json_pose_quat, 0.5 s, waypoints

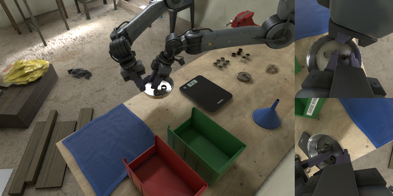R 442 -65 1017, -20 32 -93, 81 -48 -34, 3. L 385 -55 1017, 37 -20 -91, -47 -88 0, 37. Camera 818 475 1636, -41 -55 -72, -77 63 -5
{"right": {"position": [0.442, -0.065, 1.017], "rotation": [0.191, -0.860, -0.473, 0.013], "gripper": 0.003}, "left": {"position": [0.385, -0.055, 1.017], "rotation": [0.054, 0.947, -0.237, 0.208], "gripper": 0.037}}

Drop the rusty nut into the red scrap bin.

{"right": {"rotation": [0.194, -0.860, -0.473, 0.012], "gripper": 0.000}, "left": {"position": [0.386, -0.055, 1.017], "gripper": 0.000}}
